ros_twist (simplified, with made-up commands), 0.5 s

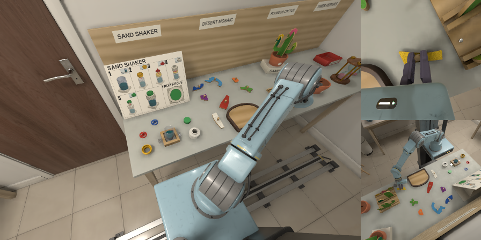R 368 -619 26, 59 -22 -78, -34 -94 0, 12. Base. Camera 10 157 648, 57 -22 -79, -37 -93 0

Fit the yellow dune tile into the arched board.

twist: {linear: {x: -0.036, y: 0.081, z: 0.096}, angular: {x: 0.00, y: 0.00, z: 0.23}}
gripper: {position: 0.009}
cmd_vel: {linear: {x: 0.000, y: 0.000}, angular: {z: 0.000}}
